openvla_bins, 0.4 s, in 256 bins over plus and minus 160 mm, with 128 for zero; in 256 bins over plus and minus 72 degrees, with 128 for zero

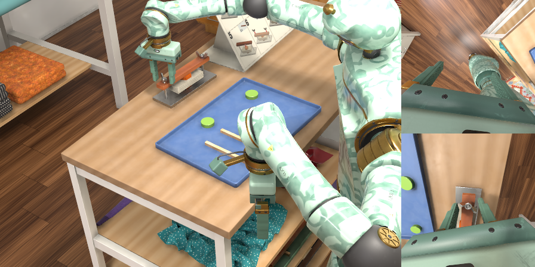R -111 -169 1887, 6 80 60, -92 -19 34, 45. L 123 153 1230, 7 79 61, 8 -61 79, 110. Base. Camera 1098, -6 -79 -61

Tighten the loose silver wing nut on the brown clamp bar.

128 128 128 128 127 127 0 128 128 128 128 128 128 255 128 128 128
